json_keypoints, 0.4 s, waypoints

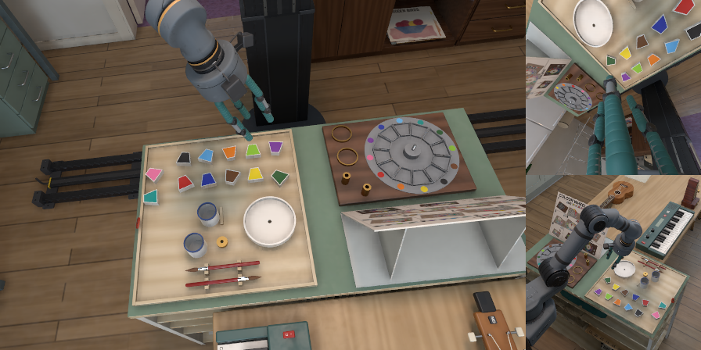R 556 -121 246, 0 32 -95, 0 -95 -32, 56. Base. Camera 1062 -107 880, -50 -1 -87, 10 99 -7
{"arm": {"points": [555.9, -159.9, 359.6, 556.4, -85.1, 258.3, 556.4, -157.2, 233.7]}, "base": [0.0, 0.0, 0.000]}

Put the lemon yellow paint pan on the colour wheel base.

{"arm": {"points": [555.8, -160.5, 261.7, 556.6, -85.7, 160.5, 556.5, -157.8, 135.8]}}
